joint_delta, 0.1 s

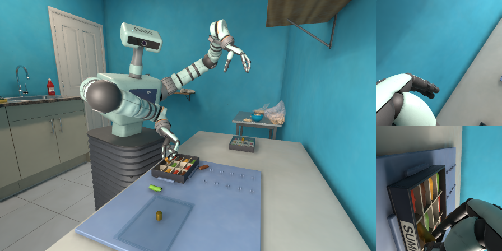R joints 96 51 -94 135 95 -145 135, 449 -177 51, 17 -65 -74, 97 25 0, 3, tips 13 28 105, 13 51 106, 5 37 57. L joints 130 67 -76 92 125 -107 89, 562 160 378, 0 0 -100, -100 0 0, 81, tips 13 10 103, 18 -89 104, 3 -90 105. Torso joints 162. Camera 868 -657 329, -55 80 -24, 82 57 2

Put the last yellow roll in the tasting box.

R511499487500492516498501t500499500i500501500m500500500 L501500500499501499500500
